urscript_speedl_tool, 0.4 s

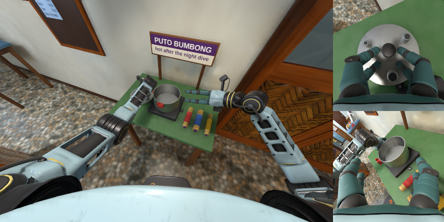R 140 389 358, -67 48 57, 74 50 45, 112, tips 19 -66 131, 19 66 131, -19 66 131, -19 -66 131. L -176 579 562, -38 81 45, 77 0 64, 35, tips 19 26 131, 19 -26 131, -19 -26 131, -19 26 131. Camera 628, 0 82 57, 100 0 0

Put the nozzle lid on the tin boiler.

speedl(in_tool([0.000, 0.000, 0.000, 0.00, 0.00, 0.00]), a=5) # right
rq_move(0) # right
set_thumb([0.000, 0.000, 0.000]) # right
set_index([0.000, 0.000, 0.000]) # right
set_middle([0.000, 0.000, 0.000]) # right
set_ring([0.000, 0.000, 0.000]) # right
speedl(in_tool([-0.002, 0.000, 0.001, 0.00, 0.00, 0.00]), a=5) # left
rq_move(195) # left
set_thumb([0.000, -0.013, 0.000]) # left
set_index([0.000, 0.013, -0.001]) # left
set_middle([0.000, 0.013, -0.001]) # left
set_ring([0.000, -0.013, -0.001]) # left
